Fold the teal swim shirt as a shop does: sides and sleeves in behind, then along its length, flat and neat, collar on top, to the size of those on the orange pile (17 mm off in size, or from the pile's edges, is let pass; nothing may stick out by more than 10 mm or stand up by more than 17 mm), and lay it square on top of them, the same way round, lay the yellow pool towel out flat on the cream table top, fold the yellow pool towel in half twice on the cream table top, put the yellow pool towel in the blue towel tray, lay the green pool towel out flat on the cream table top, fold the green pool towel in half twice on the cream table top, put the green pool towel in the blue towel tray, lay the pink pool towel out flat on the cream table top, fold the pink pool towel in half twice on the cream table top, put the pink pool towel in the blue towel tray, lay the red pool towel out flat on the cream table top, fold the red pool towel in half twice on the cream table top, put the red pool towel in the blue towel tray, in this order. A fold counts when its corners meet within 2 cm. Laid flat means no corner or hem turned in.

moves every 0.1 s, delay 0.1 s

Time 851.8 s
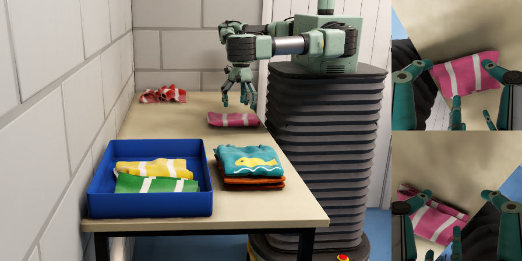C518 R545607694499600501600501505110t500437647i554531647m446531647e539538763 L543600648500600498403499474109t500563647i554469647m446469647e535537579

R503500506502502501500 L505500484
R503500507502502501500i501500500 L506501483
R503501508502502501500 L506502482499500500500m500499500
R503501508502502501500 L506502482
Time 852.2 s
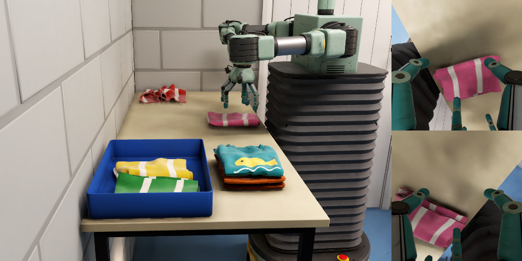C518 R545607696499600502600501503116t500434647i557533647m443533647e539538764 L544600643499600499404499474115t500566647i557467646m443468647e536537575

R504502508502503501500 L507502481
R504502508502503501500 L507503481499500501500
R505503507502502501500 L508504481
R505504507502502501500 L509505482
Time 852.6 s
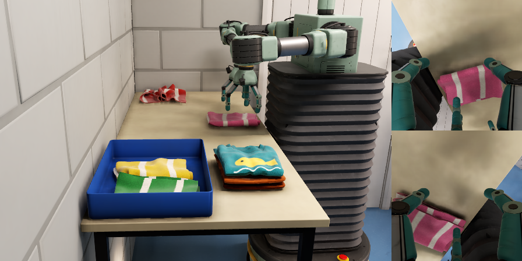C518 R546608699498600505600502500116t500434647i557533647m443533647e540538765 L545601638499600498403499474116t500566647i557467646m443467647e538537570

R505505506501502501500 L509506483499500500500
R506505506 L509507484
R506506505500502500500 L509508486498501500500
R506507505500502500500 L509508487
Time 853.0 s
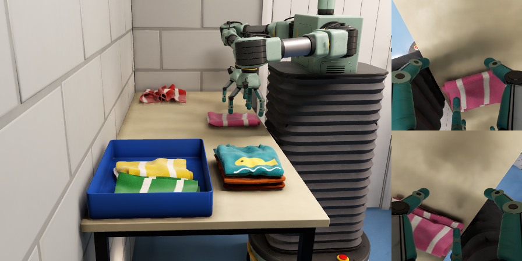C518 R547610701497600506600503498116t500434647i557533647m443533647e541539766 L548603632499600497403498474116t500566647i557467646m443467647e540538565

R506509505500502500500 L510509488
R505509504500502500500 L510511489499500501500
R505509502 L510513491
R504509501 L510515492499500501500
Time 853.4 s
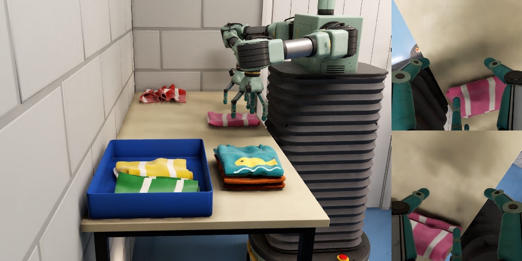C518 R549613703497600506600503496116t500434647i557533647m443533647e543541768 L550606628499600495403497475116t500566647i557467646m443467647e542540562

R503509500 L509516494
R502508500 L508516495499500500500
R502507500 L506515497
R502507500 L504514499
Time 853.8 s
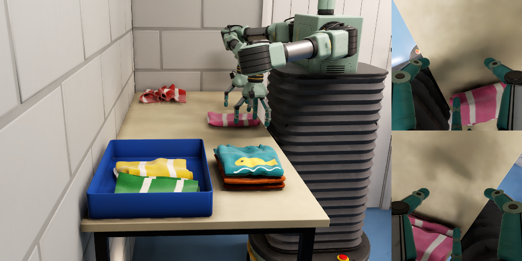C518 R549616703497600506600503495116t500434647i557533647m443533647e543543768 L553612626498600494403497475116t500566647i557467646m443467647e543543561

R502507499e499503499 L503513500
R501506499e499503498 L502512501
R501505499e499502498 L501510501
R501503499e499501498 L501508501
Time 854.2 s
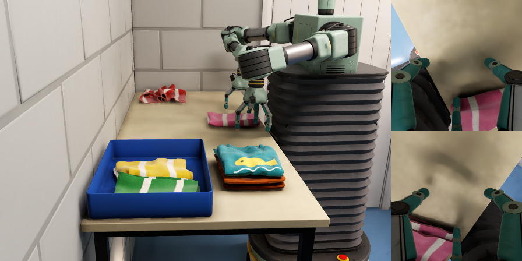C518 R550618703497600506600503495116t500434647i557533647m443533647e543545768 L554616626498600494403497475116t500566647i557467646m443467647e543547562

R501502499 L501505501
hold
hold
hold
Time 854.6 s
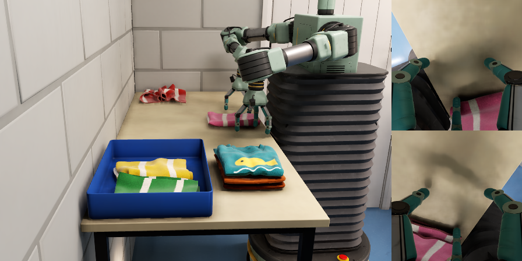C518 R550620703497600506600503495116t500434647i557533647m443533647e543545767 L554619626498600494403497475116t500566647i557467646m443467647e543548562

R501499498 L501499501
R501499496 L501499503
R501499495 L501499504
R502498494 L500499505
R502498494 L500499505
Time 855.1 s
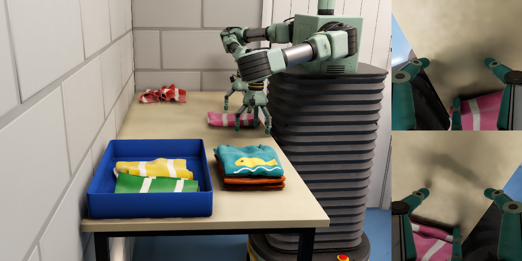C518 R550620702497600506600503495116t500434647i557533647m443533647e542545766 L554619627498600494403497475116t500566647i557467646m443467647e543549563

R502499494 L500499504
R502499494 L501499503
R501499494
R501499494
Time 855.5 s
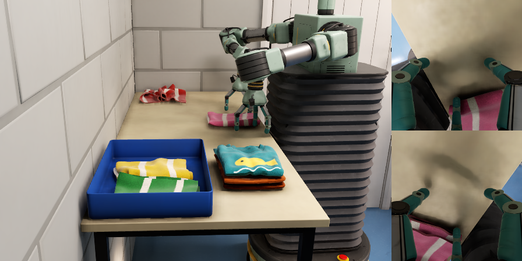C518 R550620701497600506600503495116t500434647i557533647m443533647e541546764 L553619628498600494403497475116t500566647i557467646m443467647e542549564

R502499494
R502499494
R502499494
hold
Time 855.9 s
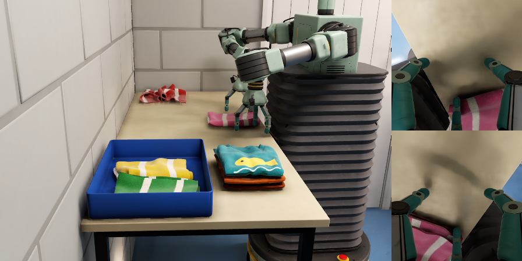C518 R550620699497600506600503495116t500434647i557533647m443533647e540546763 L553619629498600494403497475116t500566647i557467646m443467647e542549565

R501499497
hold
hold
hold
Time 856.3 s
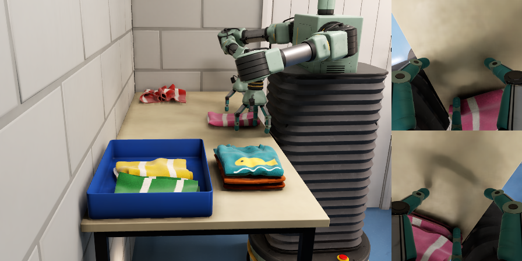C518 R550620698497600506600503495116t500434647i557533647m443533647e539547761 L554619629498600494403497475116t500566647i557467646m443467647e542549565

R501498503
R501498507
R500497510
R500496511
R499493509
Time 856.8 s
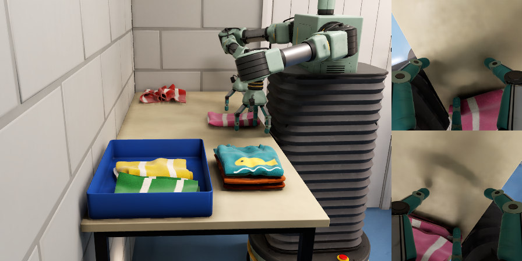C518 R550619700497600506600503495116t500434647i557533647m443533647e540546763 L553619629498600494403497475116t500566647i557467646m443467647e542549565

R499490506
R499487502
R499486499
R499488495
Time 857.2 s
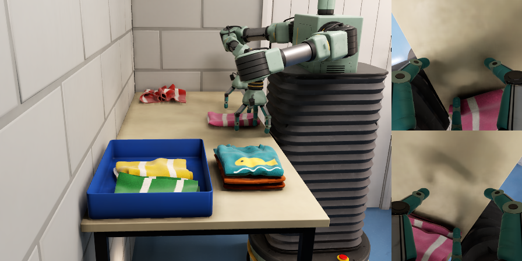C518 R549617702497600506600503495116t500434647i557533647m443533647e542544766 L554619629498600494403497475116t500566647i557467646m443467647e542549565

R499491492
R500494489
R500496489
hold
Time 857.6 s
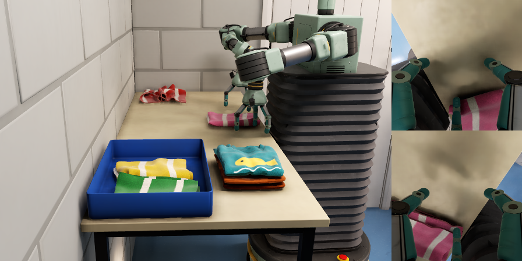C518 R549614700497600506600503495116t500434647i557533647m443533647e540542764 L553619629498600494403497475116t500566647i557467646m443467647e542549565

R501498495
hold
hold
hold
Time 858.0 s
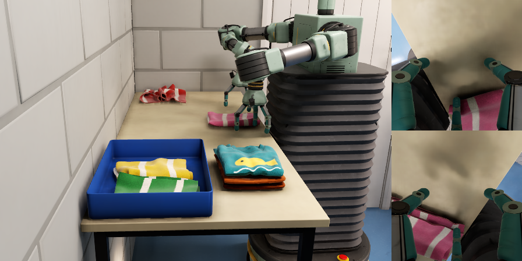C518 R549614698497600506600503495116t500434647i557533647m443533647e539543762 L554619629498600494403497475116t500566647i557467646m443467647e542549565

R500500500
R499503499
R497508498
R496511497
R496513496
R498512497
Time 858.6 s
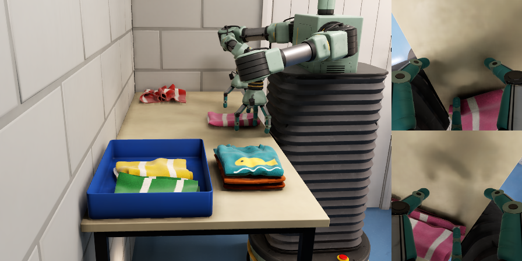C518 R548616698497600506600503495116t500434647i557533647m443533647e539544762 L554619629498600494403497475116t500566647i557467646m443467647e542549565

R500511498
R500508499
R501505500
Rm500499500
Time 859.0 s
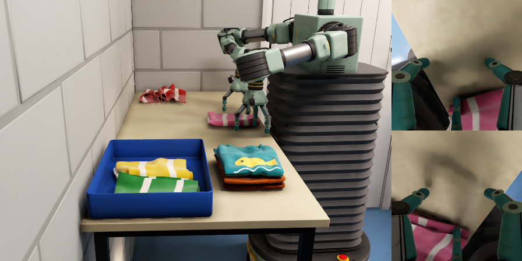C518 R547620697497600506600503495117t500434647i557533647m443534647e539546761 L554619629498600494403497475116t500566647i557467646m443467647e542549565

R501502500
hold
hold
L501497501
Rm500498501 L501495502
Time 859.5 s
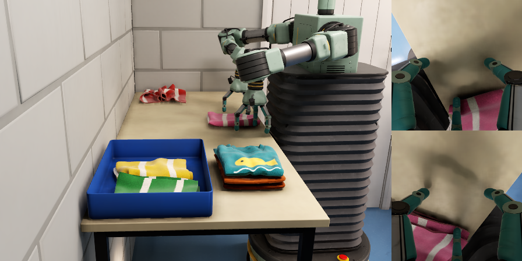C518 R547620697498600505600503496116t500434647i557533647m443534646e539547762 L554619629498600494403497475116t500566647i557467646m443467647e542549565

R501500501 L501494504
L502493504
L502493506
L501494506
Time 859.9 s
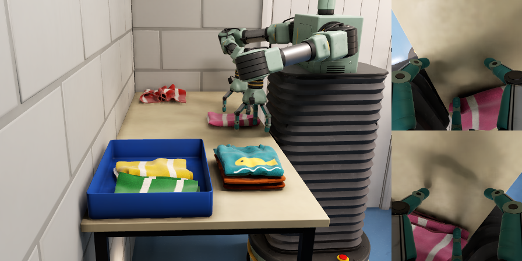C518 R547620697498600505600502496117t500434647i557533647m443534646e539547762 L554618630498600494403497475116t500566647i557467646m443467647e541548566

L500495507
L500497507
Rm500497501 L500498507
L500500506
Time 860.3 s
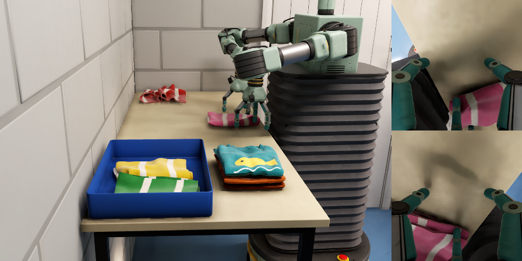C518 R547620697498600505600503496117t500434647i557533647m442534646e539547762 L554616632498600494403497475116t500566647i557467646m443467647e540548568

Rm501497501 L500500504
hold
R500500499 L501499501
hold
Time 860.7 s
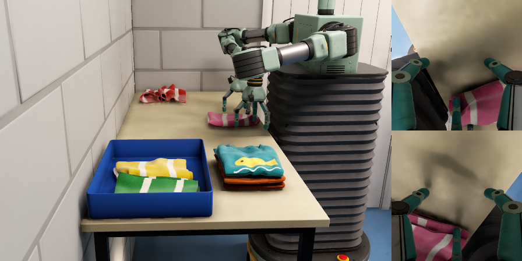C518 R547620697498600505600503496117t500434647i557533647m442533647e539547762 L553616633498600494403497475116t500566647i557467646m443467647e539548570

hold
hold
L501500497
Rm501497500 L502500494
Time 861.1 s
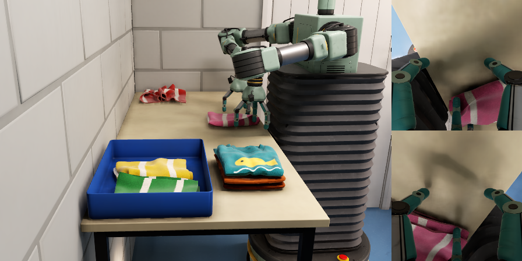C518 R547620697498600505600502496116t500434647i557533647m443533647e539547762 L553616634498600494403497475116t500566647i557467646m443467647e539548570

L502500491
L503499488
L503497487
L503494487
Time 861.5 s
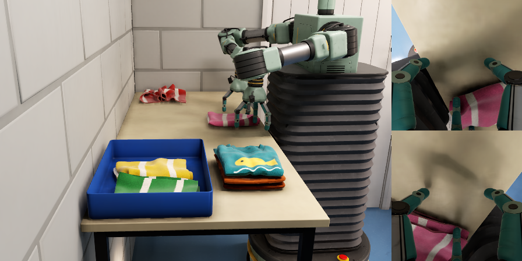C518 R547620697498600505600503496116t500434647i557533647m443533646e539547761 L554616631498600494403497475116t500566647i557467646m443467647e540548568

L504491490
L504489494500501500500
L505488499500503500500
L505488503500505500500
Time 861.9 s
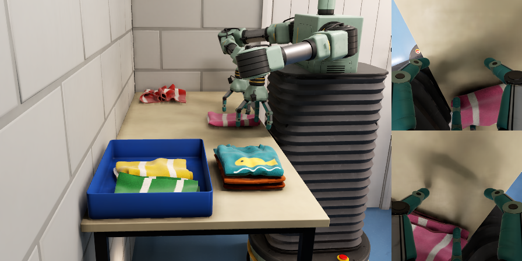C518 R547620697498600505600503496116t500434647i557533647m443533646e539547761 L555614628498600494403497475116t500566647i557467646m443467647e542546564

L505488507500507500500
L505489509500508500500
L504491511500509500500
L503493511500510500500
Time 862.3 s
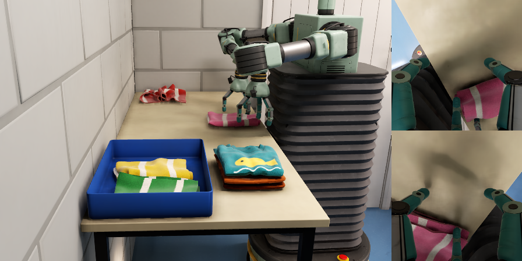C518 R547620697498600505600503496116t500434647i557533647m443533646e539547761 L556611630498600494402497482116t500566647i557467646m443467647e540544566

L502495510501509499500
L502497510501509499500
R501500500 L501498509501507499500
L501500509501507500500
